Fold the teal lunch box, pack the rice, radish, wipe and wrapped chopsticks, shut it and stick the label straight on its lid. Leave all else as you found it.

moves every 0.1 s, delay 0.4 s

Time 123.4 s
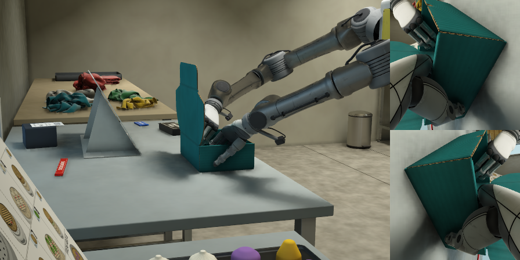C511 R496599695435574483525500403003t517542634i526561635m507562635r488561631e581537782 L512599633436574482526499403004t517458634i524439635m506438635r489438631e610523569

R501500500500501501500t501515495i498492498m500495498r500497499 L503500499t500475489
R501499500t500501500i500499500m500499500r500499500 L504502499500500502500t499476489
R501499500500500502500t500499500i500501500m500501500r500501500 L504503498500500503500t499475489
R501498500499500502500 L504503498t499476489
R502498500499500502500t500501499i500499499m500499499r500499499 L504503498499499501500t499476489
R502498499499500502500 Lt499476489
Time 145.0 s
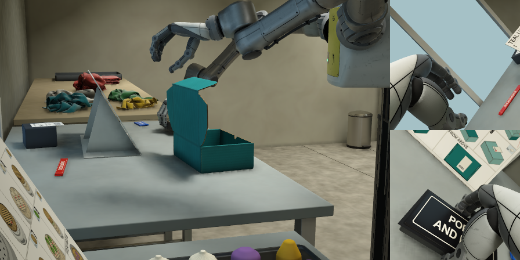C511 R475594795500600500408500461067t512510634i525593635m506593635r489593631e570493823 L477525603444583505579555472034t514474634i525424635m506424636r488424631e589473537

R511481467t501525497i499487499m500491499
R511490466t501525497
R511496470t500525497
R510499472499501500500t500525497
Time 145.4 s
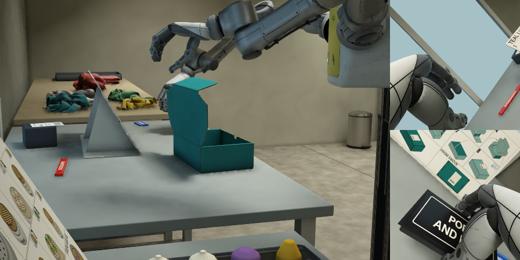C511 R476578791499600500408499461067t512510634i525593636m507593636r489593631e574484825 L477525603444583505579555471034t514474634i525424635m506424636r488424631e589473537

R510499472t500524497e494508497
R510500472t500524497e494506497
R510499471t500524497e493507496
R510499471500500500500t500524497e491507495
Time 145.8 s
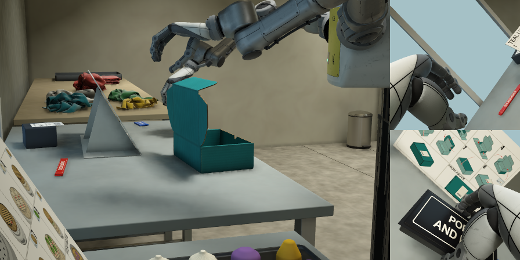C511 R481574777500600500408500461067t512510634i525593635m507593636r489593631e575487826 L477525603444583505579555471034t514474634i525424635m506424636r488424631e589473537

R510499472t500524497
R510499472t500524498m500492499
R511500472t500524498
R510499473t500524497i500488499
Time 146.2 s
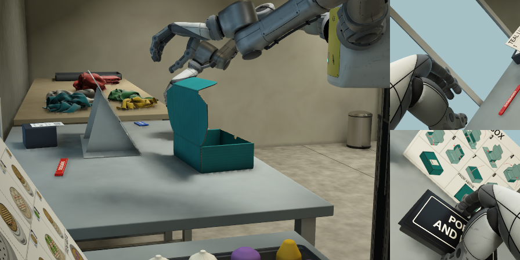C511 R485575765500600500408500462067t512510634i525593635m507593636r489593631e572490825 L477525603444583505579555471034t514474634i525424635m506424636r488424631e589473537

R510499472t500525497
R509499472t500526497i499487500m500491499
R510499472t500526497
R510499473500501500500t500525497e485506489
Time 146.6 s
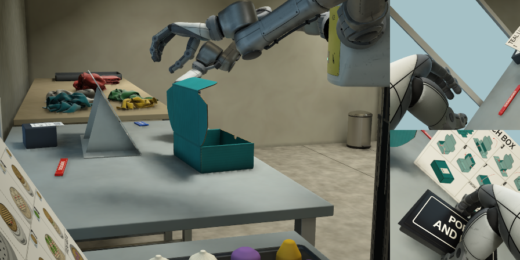C511 R488575754500600500407500462067t512510634i525593635m507593636r489593631e570493824 L477525603444583505579555472034t514474634i525424635m506424636r488424631e589473537

R510499472t500526497i499486499e484505487
R510498472t500527497
R510498472t500527497
R510499473t500527496
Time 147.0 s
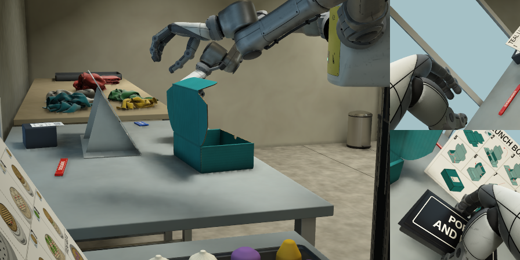C511 R492575740500600500407500462067t512510634i525593636m507593636r489593631e564497819 L477525603444583505579555472034t514474634i525424635m506424636r488424631e589473537

R510499473t500527496
R510499472t500527496
R510499472t500526496e483507481
R510499473500501500500t500526497e484505482
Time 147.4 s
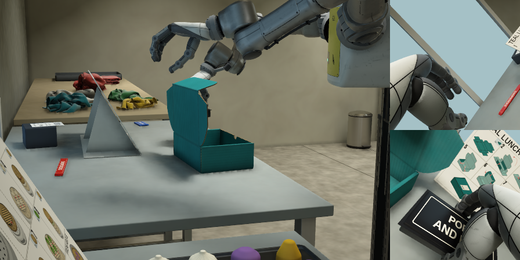C511 R496575728500600500407500463066t512510634i525593636m507593636r489593631e558501814 L477525603444583505579555472034t514474634i525424635m506424636r488424631e589473537

R510498473t500525497i499487499e484506480
R510498472t500525497e485508480
R510499473t500524497i499488499e485507479
R510499473t500523497e485507477
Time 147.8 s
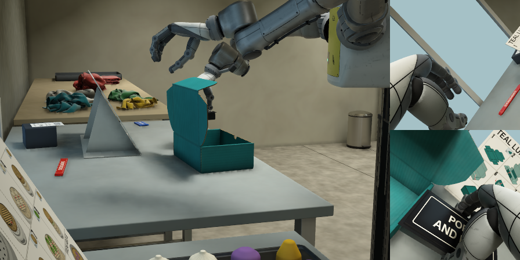C511 R500576715500600500407500463066t512510634i525593636m507593636r489594631e551504806 L477525603444583505579555471034t514474634i525424635m506424636r488424631e589473537

R509499473t500523498m499492499e486507477
R509499473t500522498i500489500e486506475
R510499473t500522498e487506476
R510499473t500523498i500488500e488507476
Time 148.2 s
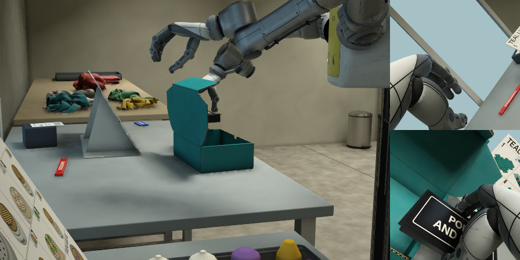C511 R504576703500600500407500464067t512510634i525593636m507593636r489593631e545508797 L477525603444583505579555472034t514474634i525424635m506424636r488424631e589473537

R511498471500501500500t500525497i499487499e487506471
R514498462t500526497m500491499e485508462
R516499453t500526497e484509453
R515499455t500526496e487508455
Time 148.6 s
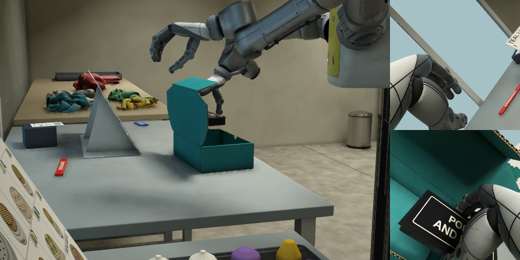C511 R507576691500600500407500464067t512510634i525593636m506593636r489593632e539511787 L477525603444583505579555472034t514474634i525424635m506424636r488424631e589473537

R513499464t500526497e491505462
R508498480499501501500t500525497e495502478
Rt500525497
Rt500524497
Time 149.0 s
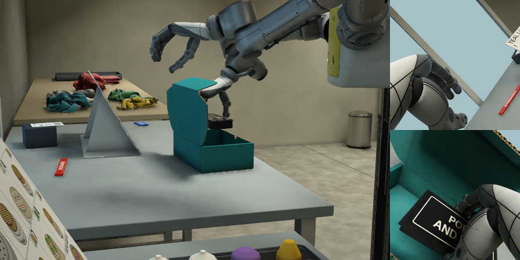C511 R513576673500600501406500465067t512510634i525593636m506593636r489593632e533514768 L477525603444583505579555472034t514474634i525424635m506424636r488424631e589473537

Rt500524497
Rt500524497
Rt499524497i499488499
Rt499524497
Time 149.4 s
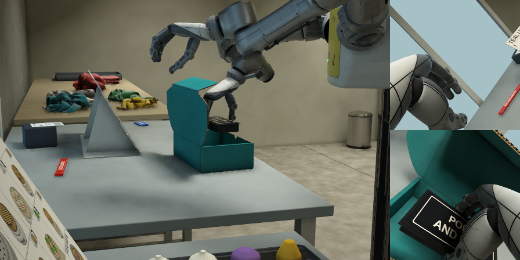C511 R515576665500600500406500466067t512510634i525593636m506593636r489593632e531515763 L477525603444583505579555472034t514474634i525424635m506424636r488424631e589473537

R501499502t499524497
Rt499523498m500492499
Rt499523498r501497500
Rt499523498
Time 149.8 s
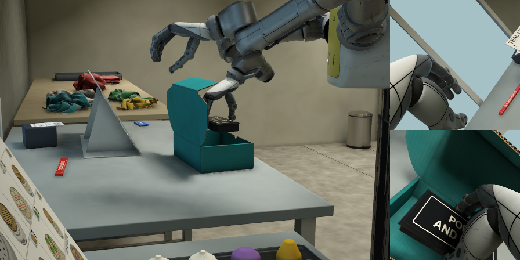C511 R515576665500600500406500465067t512510634i525593635m506593636r489593632e531515763 L477525603444583505579555472034t514474634i525424635m506424636r488424631e589473537

Rt499524497
R498502499t499525497i500487500m500491499
R493509497t499526497
R491517496t499525497
R492523496500499500500t500526496i499487499
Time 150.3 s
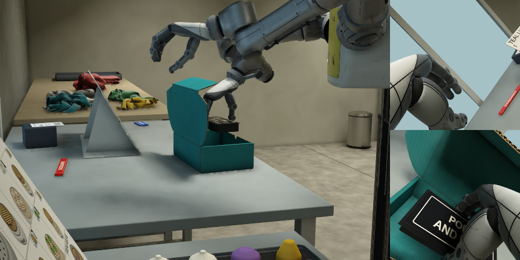C511 R515576665500600500406500465067t512510634i525593635m506593636r489593632e531515763 L477525603444583505579555472034t514474634i525424635m506424636r488424631e589473537

R494527497t500527496
R496529499t500527496i499486499e504517495
R498529500t500526496e505517496
R499527500t500525497i499487499e505518496
